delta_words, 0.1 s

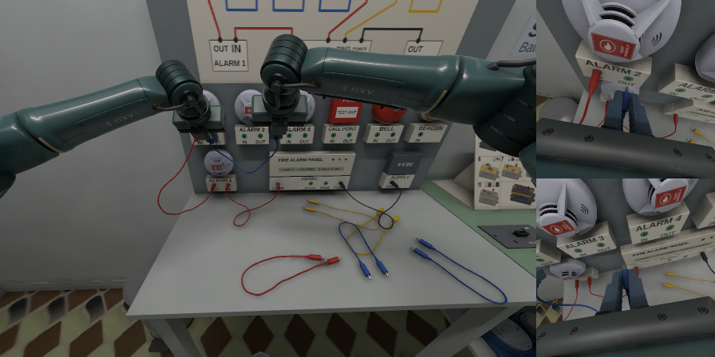R 21 150 472, -2 72 70, 100 1 2, 11. L -162 177 517, -2 70 71, 100 0 3, 12. Base. Head -2 31. Camera 427, 0 52 85, 100 0 0

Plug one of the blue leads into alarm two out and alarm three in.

R right 0 tipaway 0 close 11 L away 10 tipaway 0 close 12
